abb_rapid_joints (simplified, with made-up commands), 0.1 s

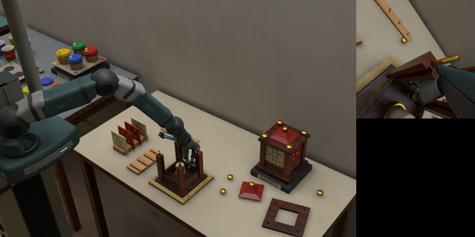R joints -61 72 72 13 -30, 371 548 53, 18 -30 -94, 8 96 -29, 3, tips 16 36 125, 24 54 125, 7 54 125. Torso joints 753. Base. Camera 1358 -516 1361, -57 58 -59, 75 66 -7
MoveAbsJ [-60.8,71.6,72.3,13.3,-29.8], v10, fine, tool0;
g_MoveTo 2.7;
Set_thumb [15.6,36.4,124.8];
Set_index [23.6,54.1,125.0];
Set_middle [6.8,54.2,125.3];
Set_torso [753.2];
Set_base [0.0,0.0,0.0];

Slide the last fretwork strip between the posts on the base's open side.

MoveAbsJ [-60.7,71.7,72.2,13.3,-29.8], v20, fine, tool0;
g_MoveTo 0.0;
Set_thumb [15.9,41.9,123.2];
Set_index [23.5,53.1,124.8];
Set_middle [6.6,51.6,124.5];
